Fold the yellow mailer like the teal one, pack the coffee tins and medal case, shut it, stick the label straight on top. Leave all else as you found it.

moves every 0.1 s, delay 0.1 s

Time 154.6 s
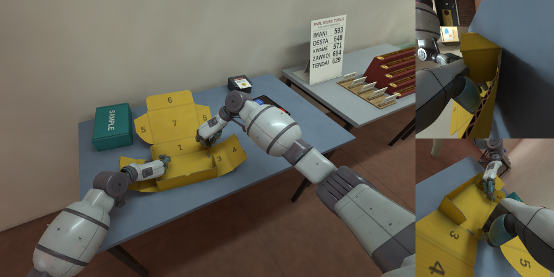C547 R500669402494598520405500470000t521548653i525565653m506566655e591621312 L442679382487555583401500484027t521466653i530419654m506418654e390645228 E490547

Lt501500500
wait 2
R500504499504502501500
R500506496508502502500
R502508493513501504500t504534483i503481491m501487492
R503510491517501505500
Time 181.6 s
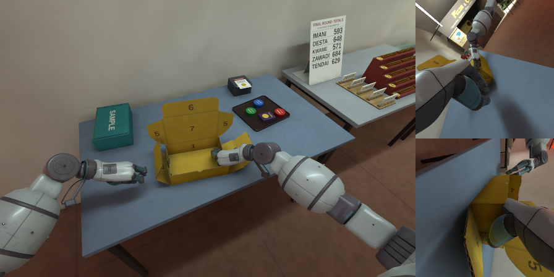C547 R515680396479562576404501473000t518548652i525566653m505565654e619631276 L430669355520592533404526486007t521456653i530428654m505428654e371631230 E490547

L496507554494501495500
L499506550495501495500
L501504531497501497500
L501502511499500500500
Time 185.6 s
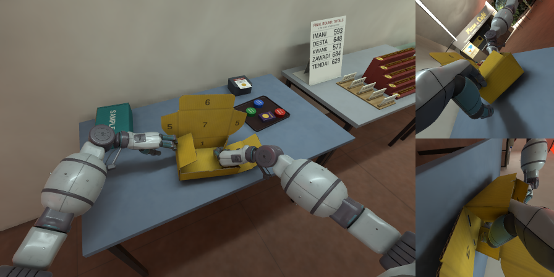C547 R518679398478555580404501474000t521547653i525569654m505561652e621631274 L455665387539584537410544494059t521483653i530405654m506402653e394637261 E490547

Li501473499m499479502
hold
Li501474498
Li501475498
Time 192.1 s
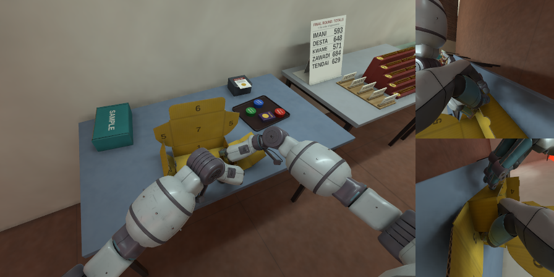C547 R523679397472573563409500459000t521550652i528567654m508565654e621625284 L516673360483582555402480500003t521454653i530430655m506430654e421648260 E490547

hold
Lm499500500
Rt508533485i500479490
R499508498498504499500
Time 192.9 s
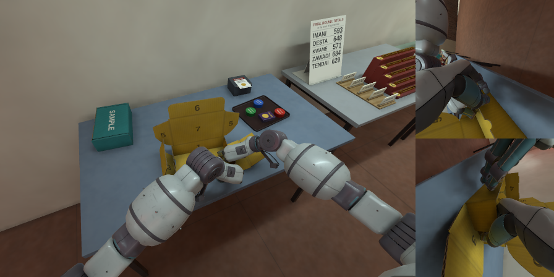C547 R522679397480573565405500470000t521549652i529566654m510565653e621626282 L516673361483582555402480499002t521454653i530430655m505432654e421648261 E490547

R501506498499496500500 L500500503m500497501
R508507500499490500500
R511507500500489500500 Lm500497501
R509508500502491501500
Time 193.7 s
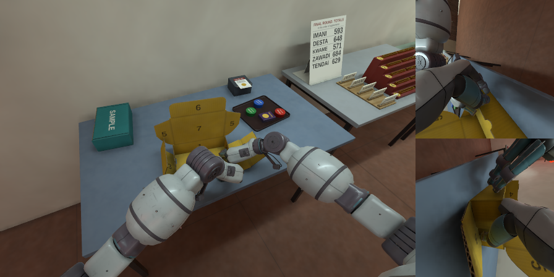C547 R523679397470566569408500461000t522550652i529567654m509565654e623627279 L516673361483582555402480499003t521454653i530430655m506430655e421648261 E490547

hold
R502510498505499501500 Lm500500501
hold
hold
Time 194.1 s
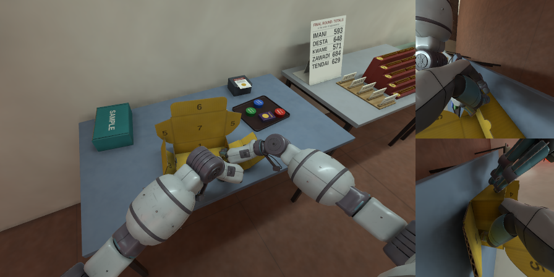C547 R524679397471565570407499462000t521549652i529567654m507565654e623627278 L516673361483582555402480499003t521454653i530430655m506430655e421648261 E490547

L501500492
L499497480t500502500i500499500m500498500
R501509498 L490491470498500496500t500505500i500495500m500496499
R501509498506498501500 L477487466497500492500t500508500i500492500m500493499
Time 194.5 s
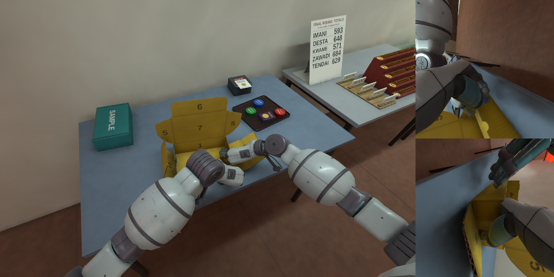C547 R524679397471565570407499462000t521549652i529567654m507565654e623627278 L516672356483582555402480499003t521454653i530430655m506429656e420649258 E490547

L464487470496500491500t500510500i500489500m500490499
L456489477496500491500t500511500i500489500m500489500e457494468
L452492485496500491500t500512500i500489500m500489500e456490469
L450494490495500491500t500512500i500489500m500489500e455486472
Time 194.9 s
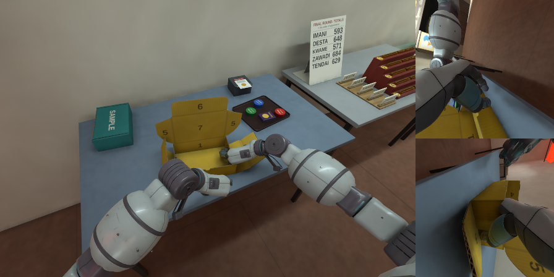C547 R524679397471565570407500462000t521549652i529567654m507565654e623627278 L502667343494586551400493500024t521464653i530419654m506419654e404648244 E490547

R501508498506498502500 L448495494495499491500t500511500i500490500m500490500
L448496496496499491500
R500509498 L448496496496500491500
L447495496496500491500e462477475
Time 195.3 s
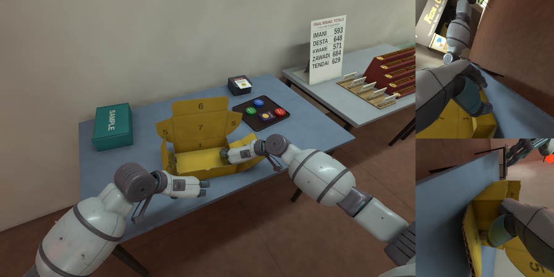C547 R524679396470564570408499462000t521549652i529567654m507565654e623627278 L481664339506589545400507499049t521477653i530407654m506407654e384641232 E490547

L447496497496500491500e467478475
L448496499496500491500e471478478
L449497506496499491500
L452497515496499491500
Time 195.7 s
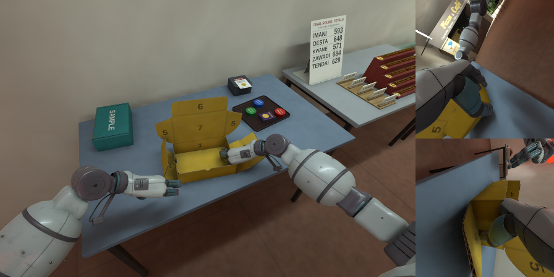C547 R524679397470564570408499462000t521549652i529567654m507565654e623627278 L458662337518590540402521499051t521478653i530406654m506406654e369631222 E490547

L459498527496500491500
L467499538496500491500
R501508499 L476501546495500492500
L484501550495500492500
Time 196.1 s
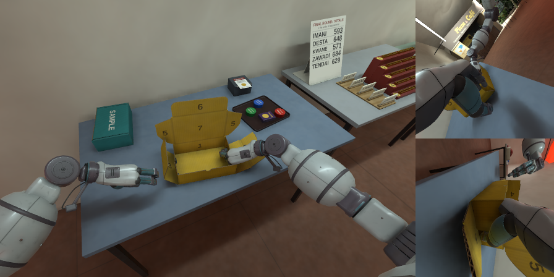C547 R524679397470564571408499462000t521549652i529567654m507565654e623627278 L440660347532588535406535497052t521478653i530406654m506406654e366628226 E490547

L489502552496499492500
L493503551496499492500
L498504551496499492500
L503504548497499492500
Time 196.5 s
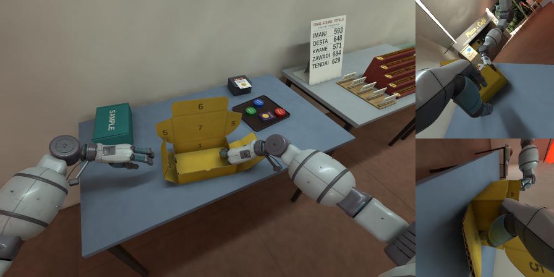C547 R524679397470564571408499462000t521549652i529567654m507565654e623627278 L435661369544585529412547494052t521478653i530406654m506406654e375630246 E490547

L504503530
L502502511
L500501501500499501500
hold
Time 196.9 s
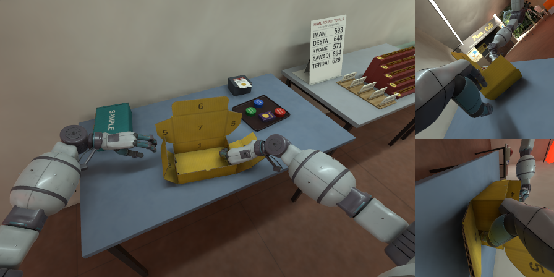C547 R524679396470564571408499462000t521549652i529567654m507565654e623627277 L436661382550582527416554492052t521478653i530406654m506406654e382630259 E490547

R500509499505499501500
R500509499505502501500
R499509498506505501500 L503502500i500499500m500499500
L512503500
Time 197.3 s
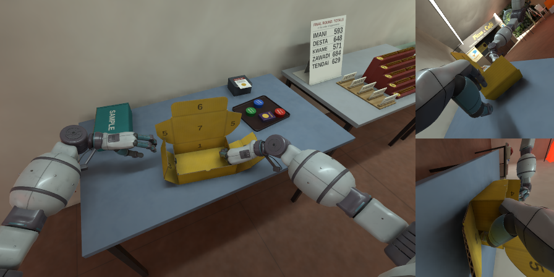C547 R524679397472564571407500463000t521549652i529567654m507565654e623627277 L436661382550582527416553492052t521478653i530406654m506406654e382630259 E490547

L523504501500499500500t501501500
L529507504500499498500i500499500
L528508506501500497500t500502500i500499500m500499500
L525508507502500498500i500498500
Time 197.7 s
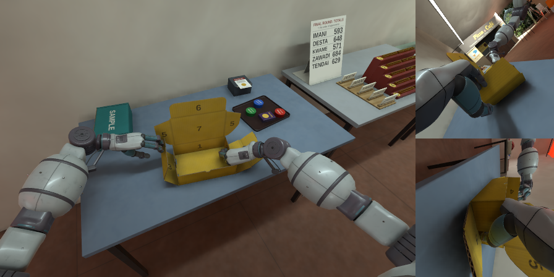C547 R524679397475563573406500467000t521549652i529567654m507566654e624628276 L442662382550582528416554491053t521479653i530405654m506405655e386633259 E490547

L520506506t500501500
L512503503501500500500
L504501502
hold
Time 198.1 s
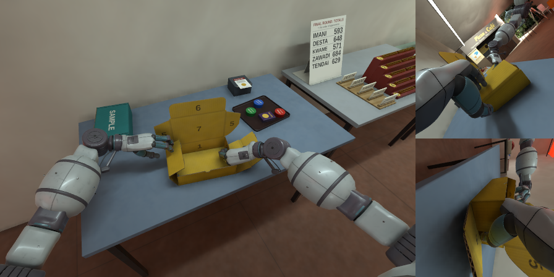C547 R523679396475563573406500467000t521549652i529567654m507566654e623628276 L452665384552580530417556493055t521480653i530404654m506404655e391635261 E490547

hold
Li499500500
hold
L501500501
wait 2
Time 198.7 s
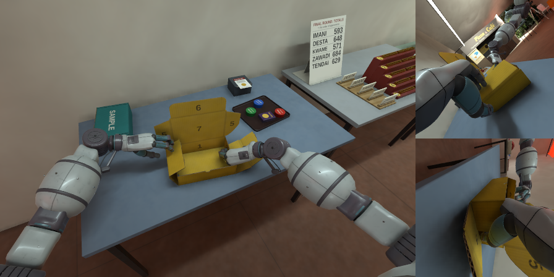C547 R524679396475563573406500467000t521549652i529567654m507566654e623628276 L453664384552580530418556493055t521480653i529404654m506404655e391635261 E490547

Li501500501
hold
L502501502
L509502503501500501500e500499502
L517504505501500503500t500501500m500499500
L518504505502499503500i500500499
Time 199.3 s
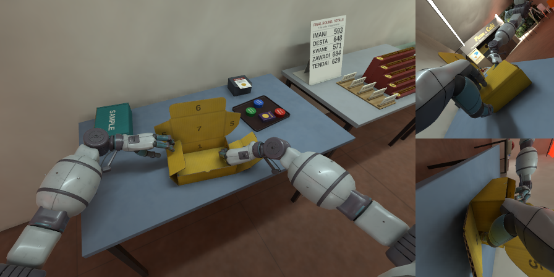C547 R524679397475563573406500467000t521549652i529567654m507566654e624628276 L454664385552580530417556493055t521480653i530404655m506404655e391635261 E490547

L517503504503499504500
L517503503503499506500t500501500i500499499m500499500
L518502505503498508500i500498500
L516503504502497509500
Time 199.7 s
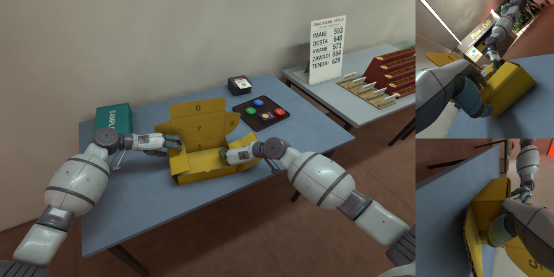C547 R524679397475563573406500467000t521549652i529567654m507566654e623628276 L461665386546582534414550494057t521481653i530404654m506403655e393636262 E490547

L513502503502498507500
L508501502501499504500
hold
Lt501497500
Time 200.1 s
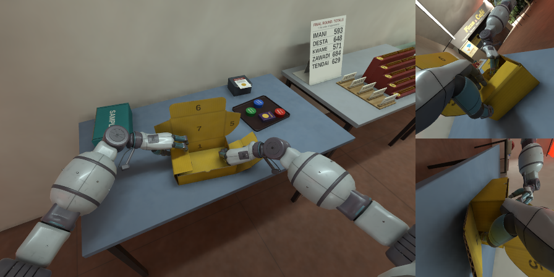C547 R524680397475563573406500467000t521549652i529567654m507566654e623628276 L466666387536585538409541493060t521483653i530402655m506403655e393635263 E490547

hold
L502503501501500501500t501498500i500499500m500499500
L506508501502498507500
L509513501503495513500i499500500m500501500
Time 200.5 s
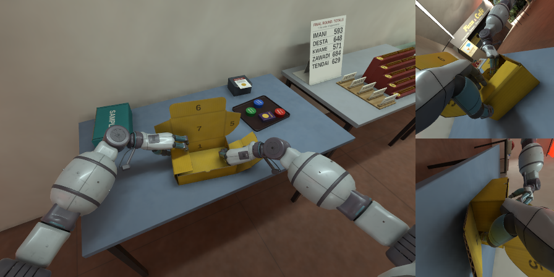C547 R524679397475563573406500467000t521549652i529567654m507566654e624628276 L466667388534586539408539493061t521483653i530401655m505402655e393635262 E490547

L509514501505494516500i500501500m500501500
L507513501506494517500t501493500i500504500m500502500
L504511501507493516500t501483498i500510499m500505499
L502510502507493515500t502472495i500516498m500508498
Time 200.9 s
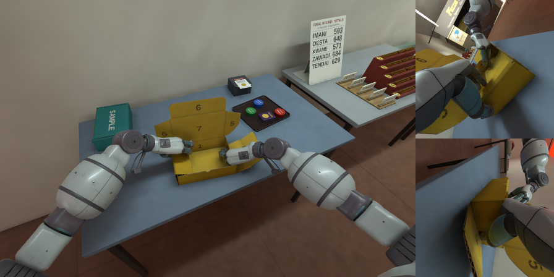C547 R524679397475563573406500467000t521549652i529567654m507566654e623628276 L468672388509588547403518486059t521482653i530403654m506403655e391635262 E490547

L501510502507493514500t503464491i500522496m501511497
L502509502507493513500t503474494i500514497m501506498
Lt503480496i500511498m500507499
R499509500503499501500 L504503501501499502500t502491499i500502500m500504501
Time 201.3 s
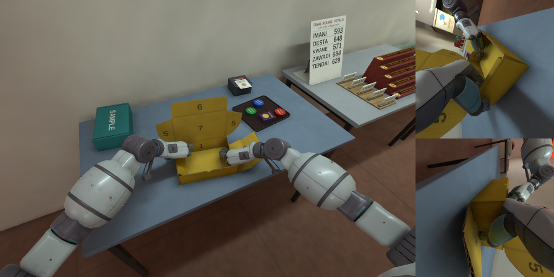C547 R524679397475562574406501467000t521549652i529567654m507565653e624628276 L467675389487582556403501477026t520463650i530420652m506414652e393637259 E490547

Lt502499501i500498502m500501502
Lt501502501i500495502m500498502
L502503502500500500500t501503501i500494501m500496501
Lt501504501
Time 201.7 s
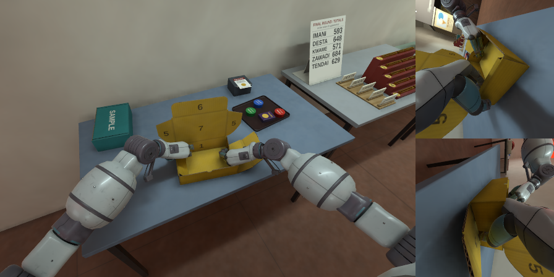C547 R524679397474562574406500467000t521549652i529567654m507565653e623628276 L467674389487582556403500477030t521466652i530417654m506415654e394638259 E490547

Lt500499500i500501500m500502500
L500503501t500499500
Lt500499500i500502500
hold
